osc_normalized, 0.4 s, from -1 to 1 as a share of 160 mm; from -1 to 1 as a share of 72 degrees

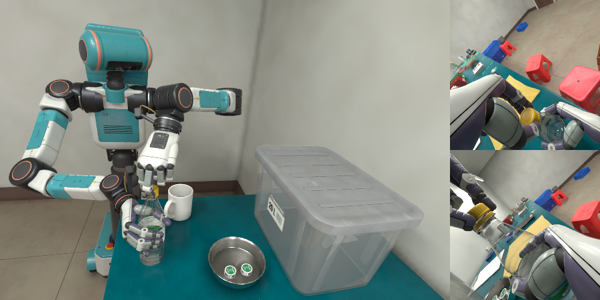R 679 178 105, 42 90 -11, 91 -42 -4, 32, tips 16 24 120, 22 71 122, 4 71 121, -12 73 119, -28 92 103. L 663 153 215, 0 1 -100, -94 35 0, 22, tips 21 -27 122, 25 -65 123, 7 -64 122, -8 -29 64, -17 -31 56. Camera 1163 166 541, -88 27 -40, 24 96 11

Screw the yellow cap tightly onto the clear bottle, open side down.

[0.000, 0.000, 0.000, 0.000, 0.000, 0.000, 0.63, 0.000, 0.000, 0.000, 0.000, 0.000, 0.000, 0.000, 0.000, 0.000, 0.000, 0.000, 0.000, 0.000, 0.006, -0.002, 0.007, 0.013, 0.000, 0.000, 0.003, -0.229, 0.87, -0.011, -0.021, -0.018, -0.003, 0.011, -0.012, 0.000, 0.000, 0.000, 0.000, 0.000, 0.000, 0.000, 0.000, 0.000]
